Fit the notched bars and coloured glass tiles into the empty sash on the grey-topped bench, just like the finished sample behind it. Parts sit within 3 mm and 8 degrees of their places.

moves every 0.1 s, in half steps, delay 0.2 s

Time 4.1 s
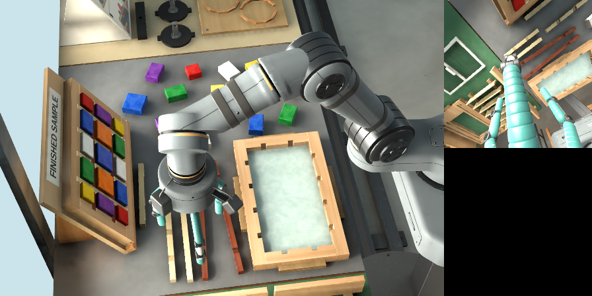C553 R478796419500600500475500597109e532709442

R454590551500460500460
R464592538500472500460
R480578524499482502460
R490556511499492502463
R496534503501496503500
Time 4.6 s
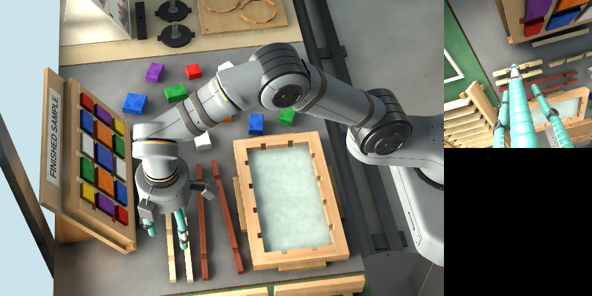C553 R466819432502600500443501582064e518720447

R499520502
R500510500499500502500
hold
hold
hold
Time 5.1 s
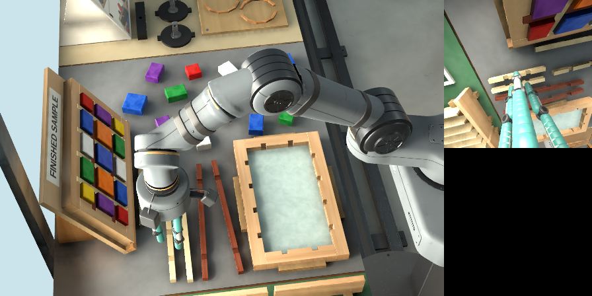C553 R465826433500600500441500581032e515724448

R498512499
R498526499
R498534499
R498534499
R498526499
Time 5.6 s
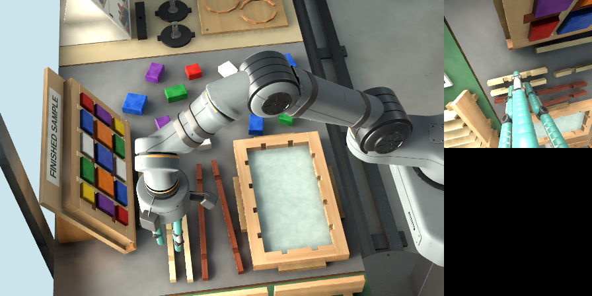C553 R465830433500600500441500581032e514725447

R500516500
hold
R500502500
hold
hold
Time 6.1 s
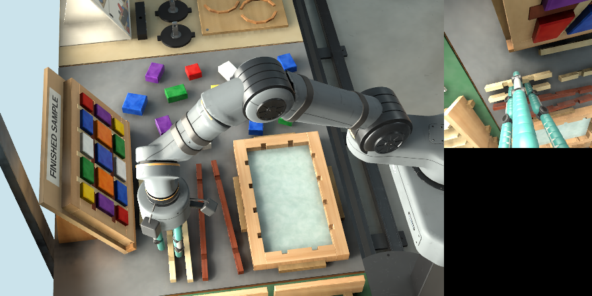C553 R465835433500600500441500581032e512728447

R500500500500500500478
hold
hold
hold
hold
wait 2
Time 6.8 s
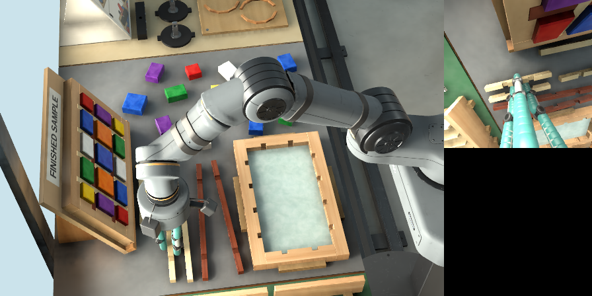C553 R465835433500600500441500581021e512728447

hold
R500498500
R500484500
R504466502500502500500
R527448508501512498500
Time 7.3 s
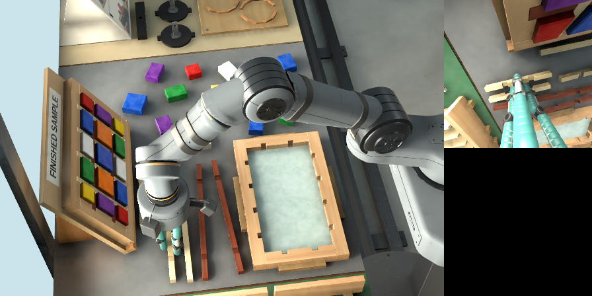C553 R465835433500600500441500581020e512728447

R554442517502526496500
R578456526501544494500
R595476529500560491500
R596490530501568489500
R591496528499568488500
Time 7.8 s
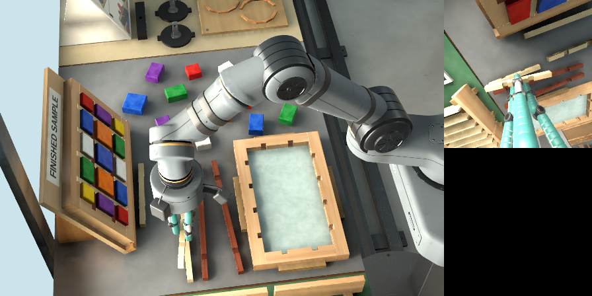C553 R475823436501600500457501590020e521717450

R586500525496568489500
R583502526496570489500
R583500526495568491500
R584500524495566491500
R586500525494566493500
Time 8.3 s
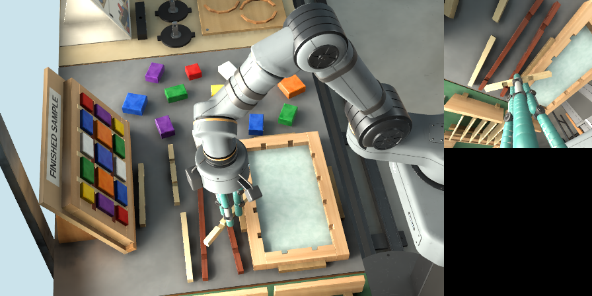C553 R498822444508600494519504598020e534707457

R586502525494564493500
R566502520495544496500
R541502513497526496500
R527504508497516496500
R523506508499514497500e515500529
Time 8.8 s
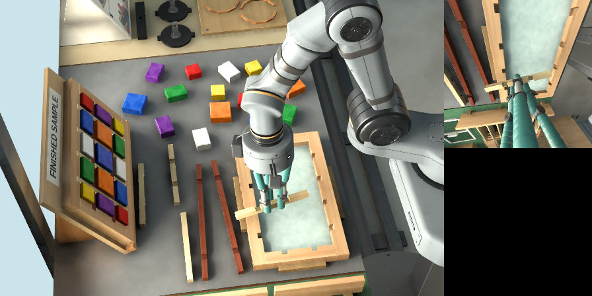C553 R520822451507599485568507573020e548701465

R527504508498514499500e520502543
R531506510498512499500e522502542
R527508508496510500500e517504535
R518510504496506498500e508506521
R510510502498504499500e501504512
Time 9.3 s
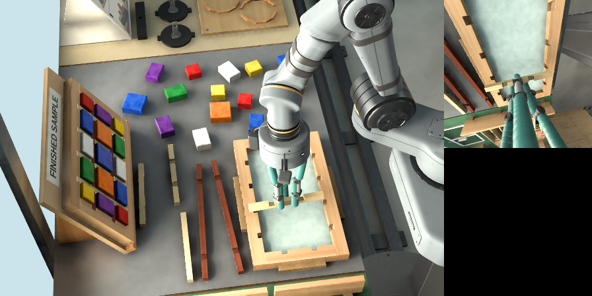C553 R527824453506598483578506562020e553701473

R504508502e497504505
R499506502e496504503
Re497502501
hold
hold
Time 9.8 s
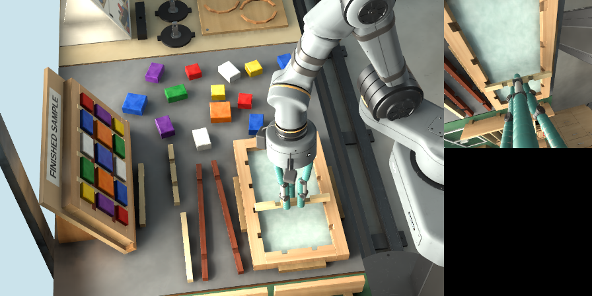C553 R530826454506598481580507559019e553702476

hold
R502506501
R502510501500502500500
R502512501
R500508500499500502500e499508506
R496504498e501508507
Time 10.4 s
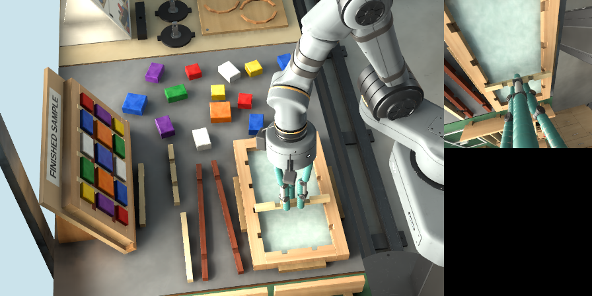C553 R530827454506598481581507559019e552703476

R494502499e499506506
R494502499498500504500e504504506
R497504501499500506500e510502507
R499502506e513504510
R499502511e504500506
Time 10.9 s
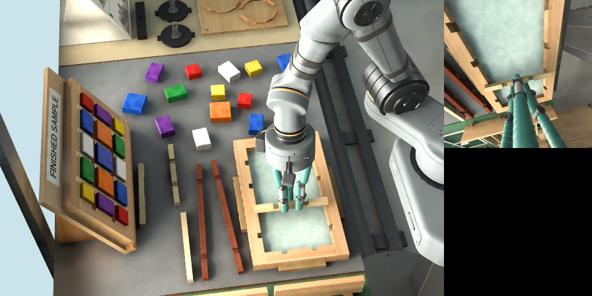C553 R529829454504598481581508559019e552704477

R501504507506500501500e501500494
R499506502514500502500
R500508500521500503500
R501510498519500502500
R499510497515500501500
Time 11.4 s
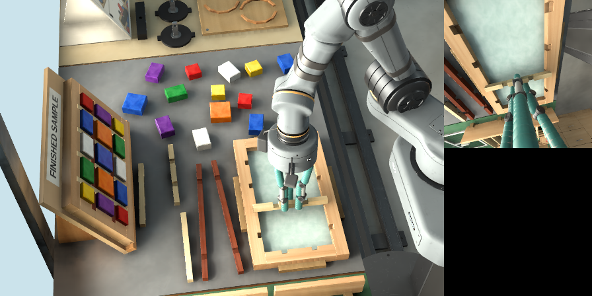C553 R529829455502599485580507559019e553704476

R499510497513500502500
R501508498
R501508498504500502500
R500504500
hold
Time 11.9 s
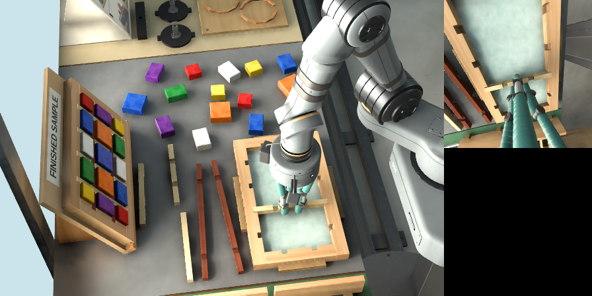C553 R529832454500600499580501560019e550704467

hold
hold
R500502500500500500510
R500502500500500500505
hold
hold
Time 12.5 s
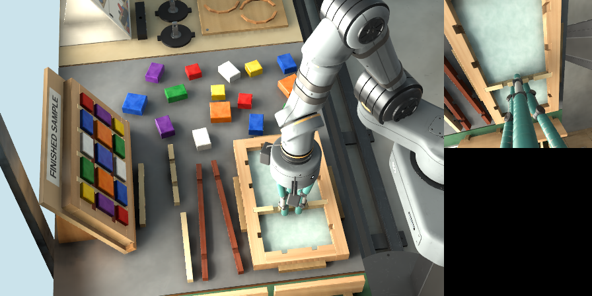C553 R529832454500600499580501560019e549704466

R497492501e511500510
R496476503500498500500e529494523
R477462511500488500500e530494534
R444458524500470500500e511502538
R417468536500452500500
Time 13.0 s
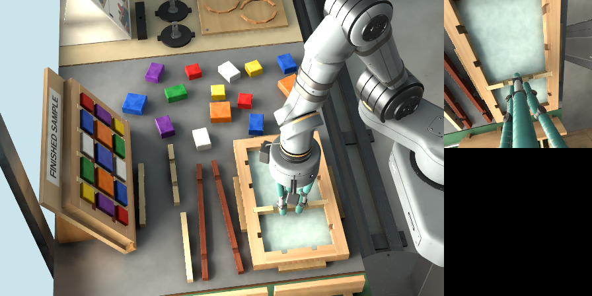C553 R529830454500600499580501560024e552704468

R406482540501438498500
R404494539501432498500
R410500537500430500500
R416502538499428502500
R419500537501428503500
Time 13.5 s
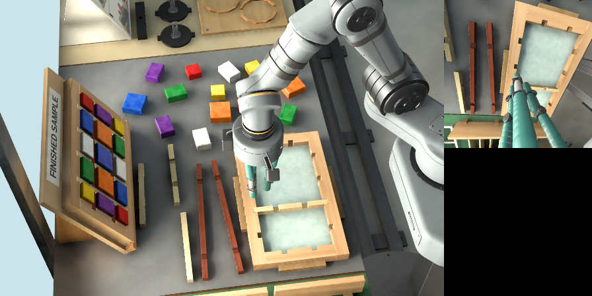C553 R508823462501600499546500589024e547707475

R418500534501428503500
R415502535501428503500
R409504539501430503500
R403508541500432500500
R411514538500442500500
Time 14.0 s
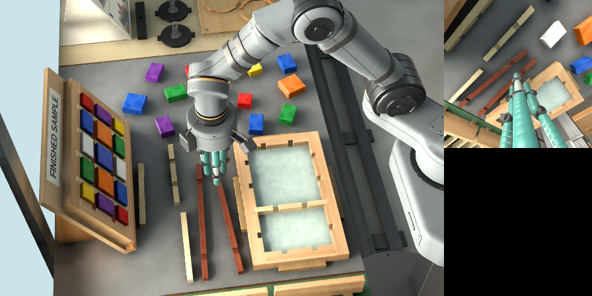C553 R486823472501600499481501598024e533715479

R429522528501458503500
R456524519501476503500
R479520508501490503500
R492514503
hold
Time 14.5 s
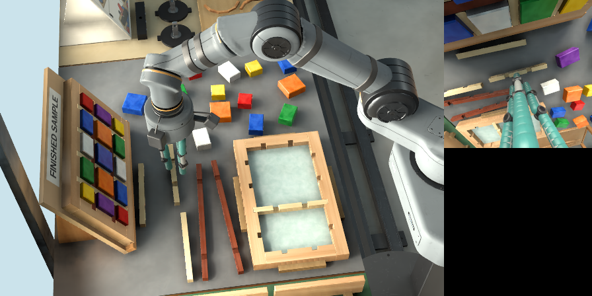C553 R466827480502600500440501580024e518727481

R500502500501500503500
hold
hold
R499514502500500500508
R499526502
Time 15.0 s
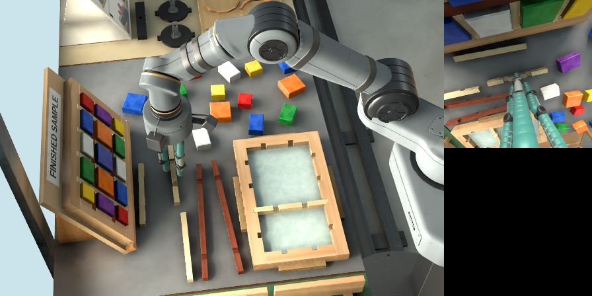C553 R465829480500600500439500579024e517728481

R499528502
R498520499
R500510500
hold
R500500500
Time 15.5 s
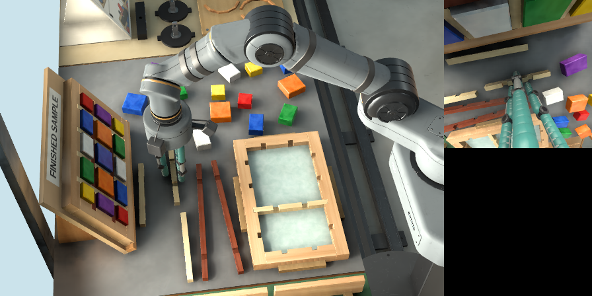C553 R465834481501600500439500579032e515731481

hold
R500500500500498500477
R500500500
hold
hold
hold
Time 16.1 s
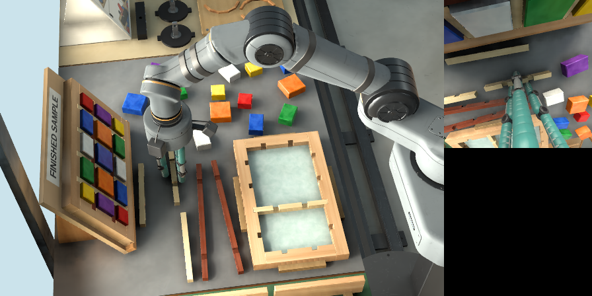C553 R465834481500600500438500579032e515731481

hold
hold
hold
hold
hold
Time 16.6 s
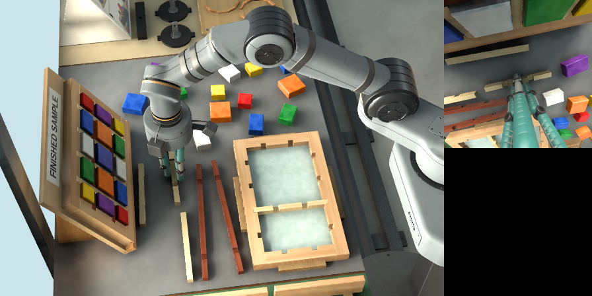C553 R465834481500600500438500579020e515731481

R500498500
R500484500
R504466500
R526450497499488502500
R552444493498472504500
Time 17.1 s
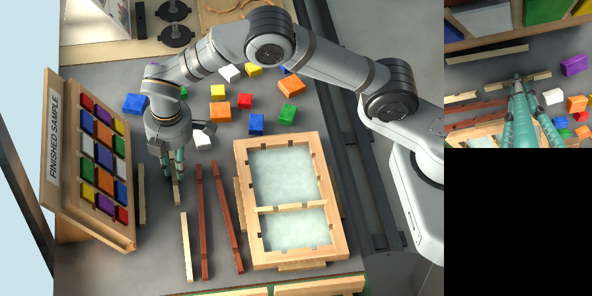C553 R465833481500600500438500579019e516730481

R576454489496454505500
R590474487496442505500
R590492487495436502500
R586498487495434502500e567472518
R581500487493432501500
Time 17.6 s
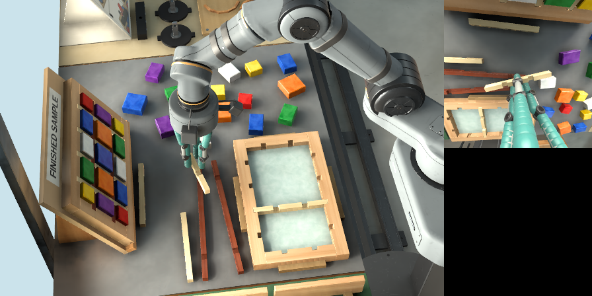C553 R479822479495600498417497556019e532716483

R580500489490432502500
R578500488490432502500
R578500488491432500500
R584502487492434498500
R586504487490438498500
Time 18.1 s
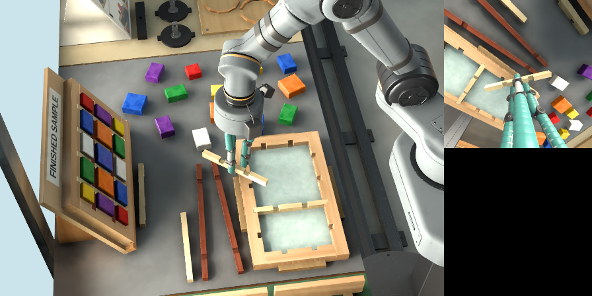C553 R499821476495599490400495504019e549709488

R578506488492448498500
R566508491495460497500
R549512494497472496500
R535514497497484496500
R521514497497492496500
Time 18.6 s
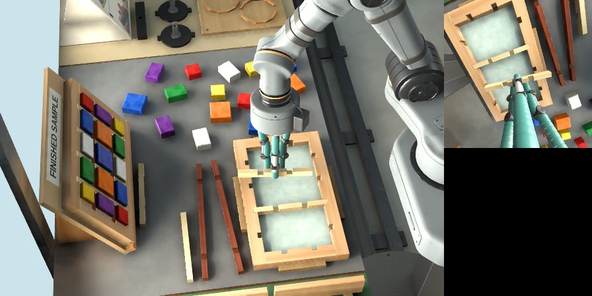C553 R522823473502598483415493449019e559706490

R512512499498496499500
R504508500
R500506500
hold
R500502500
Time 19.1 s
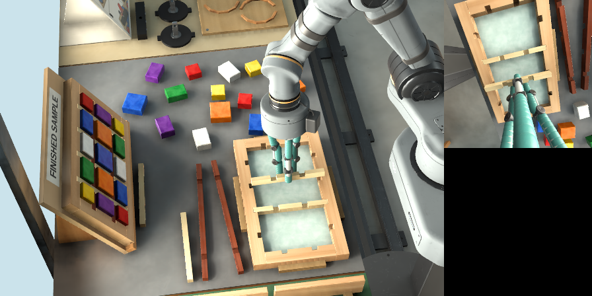C553 R527826472505598481419493441019e559706490

hold
hold
R498504499
R498510499501500503500
R498512499
R498508499499500502500
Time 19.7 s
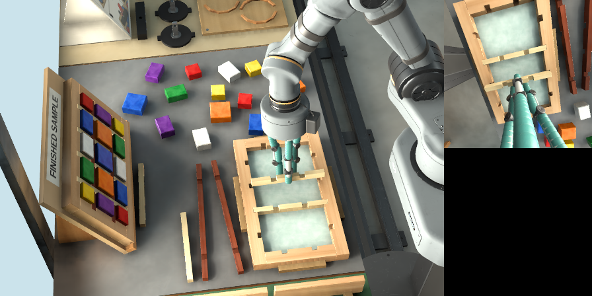C553 R527827472505598481419493442019e558707490

R496504500
R492502498499500502500
R494502499500500504500
R499504502499500506500
R499504506
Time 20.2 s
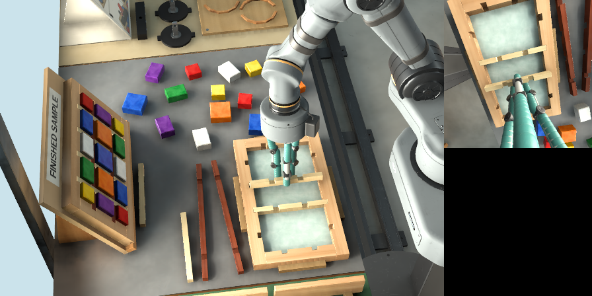C553 R526829472503598481419492441019e557708490

R499502511502500501500
R499504506508500502500
R499504502516500503500
R500506500519500502500
R500508500519500502500
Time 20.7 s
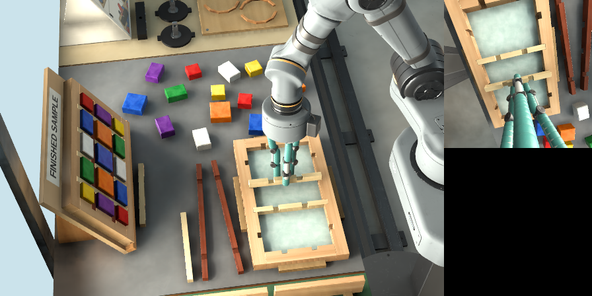C553 R526829473501598483420490441019e558708490

R500510500515500501500
R500510500511500501500
R500510500506500501500
R500508500504500500500
hold
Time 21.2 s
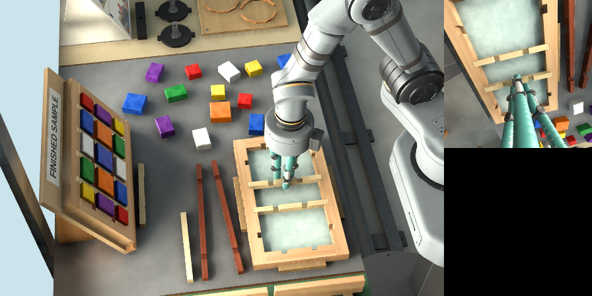C553 R526831472499600498420498441019e556707483

hold
hold
R500500500499500502510
R500500500500500500505
hold
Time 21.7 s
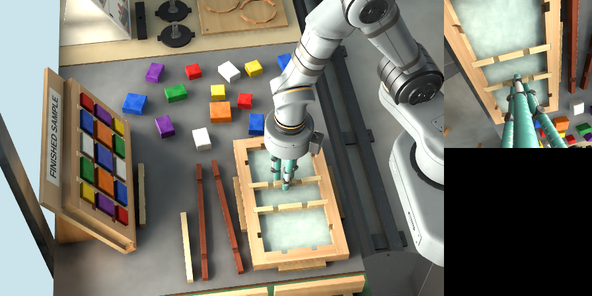C553 R526832472499600500420499441019e555707481

hold
R500498500
R500486500
R496472498500504500500
R479462488502522501500
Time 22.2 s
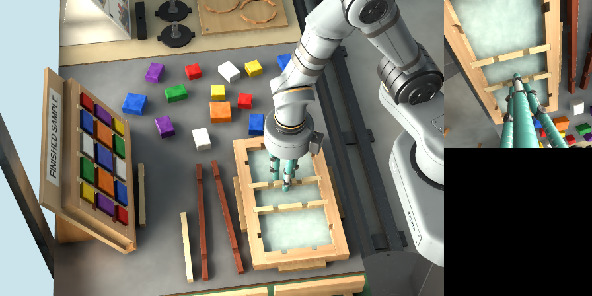C553 R526832472499600500420499441024e555707481

R462462478502540501500
R453474473500554500500
R451486472500562500500
R455494474500564500500
R459498474500564500500
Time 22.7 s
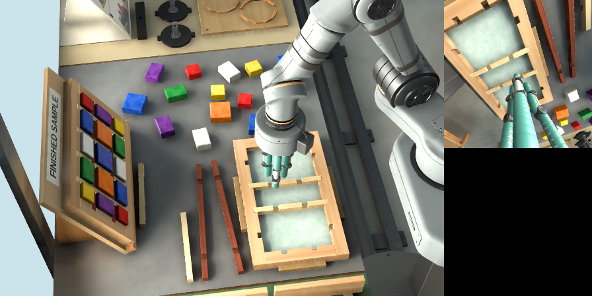C553 R520824468499600500407499463024e557704480

R458500476500566500500e473516487
R458500476500566500500
R460502477499564502500
R457504473499564502500
R456508472500562500500
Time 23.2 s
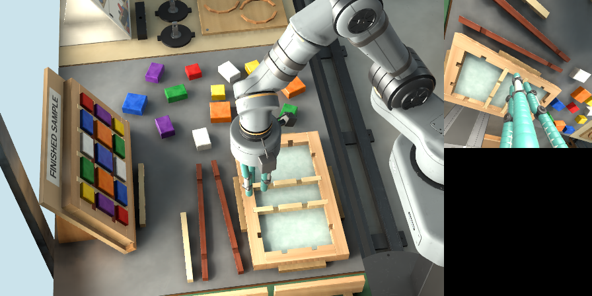C553 R509823461500600501403500523024e548708476

R455512474499558502500
R462518478499544502500
R471522482499530502500
R483520490499516502500
R494516495499506502500
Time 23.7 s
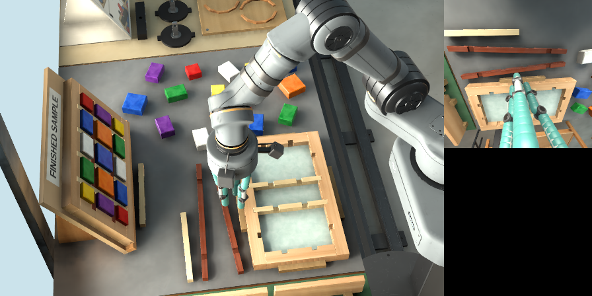C553 R497825454501600500428500569024e538713470

R500508500
hold
hold
hold
R498512499500500500503
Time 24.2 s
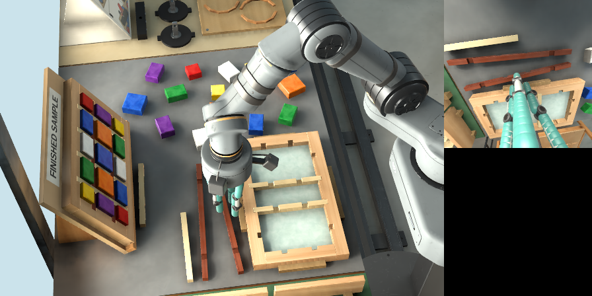C553 R495829453500600500434500575024e536715469

R498522499
R497524501
R500516500
R500508500
hold
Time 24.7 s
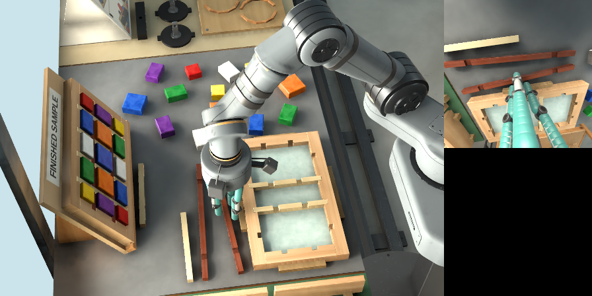C553 R495832453500600500434500575027e534717468

R498500499
R498500499
R498500499
hold
R500504500
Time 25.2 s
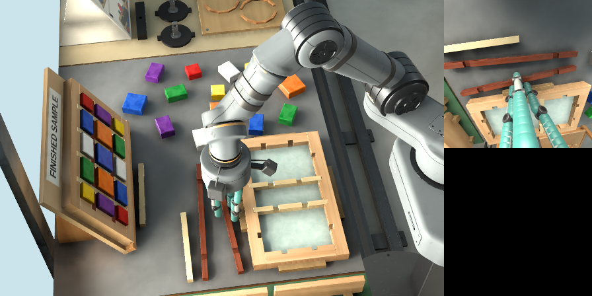C553 R495833453500600500434500575027e533717468

R500506500
R500506500
R500504500
R500504500
hold
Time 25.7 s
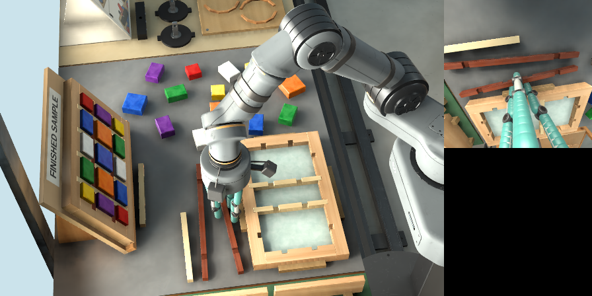C553 R495835453500600500434500575027e533718468

hold
hold
R500498500500500500482
hold
hold
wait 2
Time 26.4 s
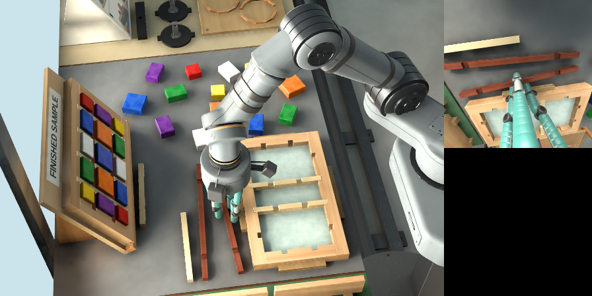C553 R495835453500600500434500575023e532718468

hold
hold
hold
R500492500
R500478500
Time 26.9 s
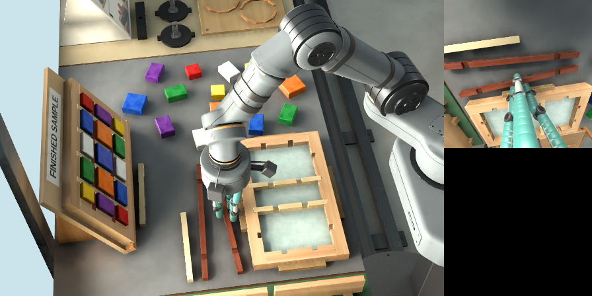C553 R495835453500600500434500575020e532718468

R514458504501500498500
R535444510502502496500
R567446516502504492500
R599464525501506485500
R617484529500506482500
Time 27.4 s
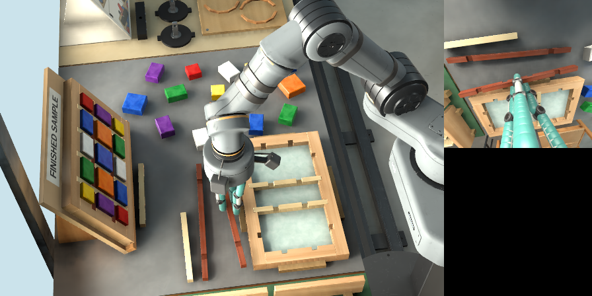C553 R498827454501600500434500575020e538713470

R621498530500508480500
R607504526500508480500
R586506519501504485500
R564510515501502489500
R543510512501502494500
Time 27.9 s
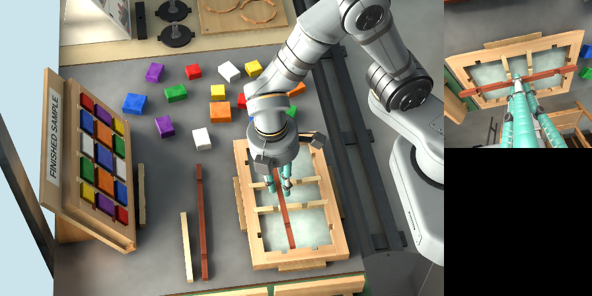C553 R526822461514599500439508579021e552705476

R528510507500502496500
R514510502
R508510502
R502510501
R500506500
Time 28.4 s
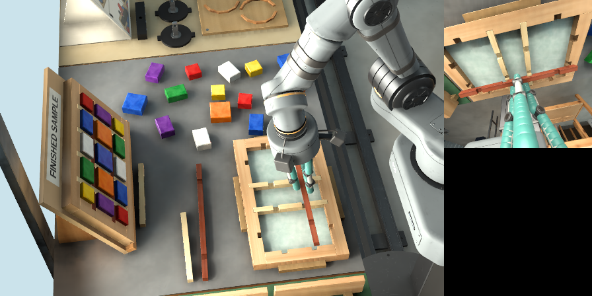C553 R537825464519598500441511580019e555705477

hold
hold
R500504500
R500508500
R500510500
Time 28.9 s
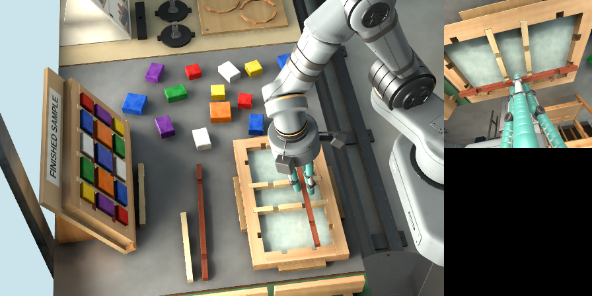C553 R537826464519598500441512580019e554705477

R499508502
R500504504
R498502508
R499504506503500499500e501508503
R498504504e496510498
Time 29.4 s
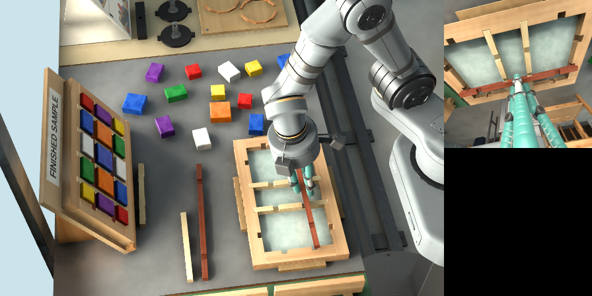C553 R537828464519598500441511580019e552706476

R495504502503500499500
R490502502501500503500
R492504503500498509500
R498504504499498517500
R501506503498500523500
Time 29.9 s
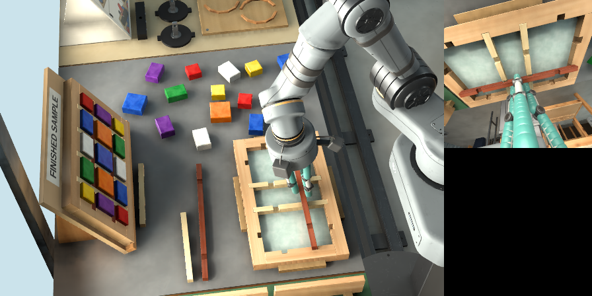C553 R536829464519598502441510580019e552707476

R501506503498500523500e545494512
R501506503498500514500
R501506503497500507500
R503506499498500504500e514506502
R504504497e513506502
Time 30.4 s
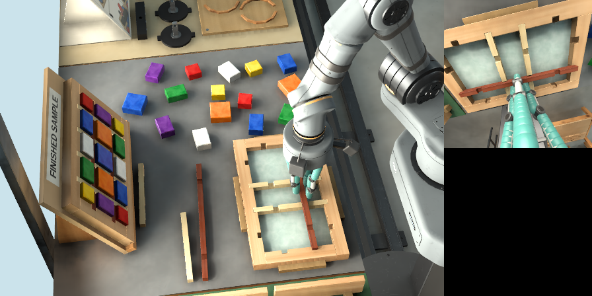C553 R537830464502600500440501580019e561705478

R503502499e506508501
R499506502
R499508502
R499506502
hold
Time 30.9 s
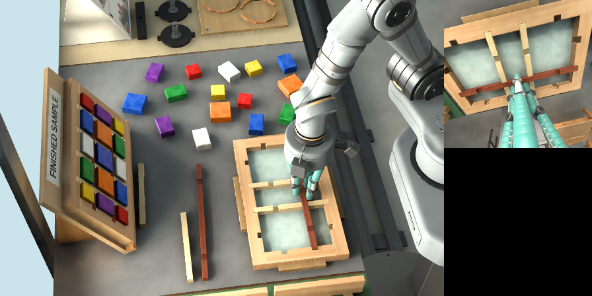C553 R537832464501600500440500580019e563706478

hold
hold
R500502500500500500510
R500502500500500500505
hold
hold
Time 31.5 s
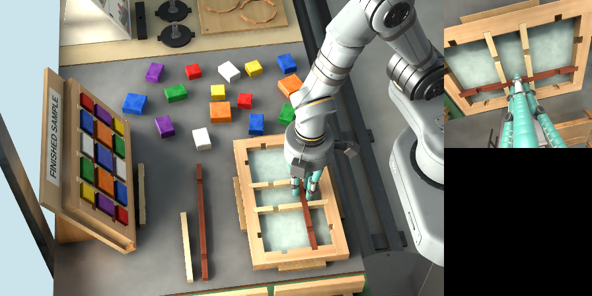C553 R537832464501600500440501580021e562707478

R500490500
R497474501
R476462495
R441460485
R407468476503502499500
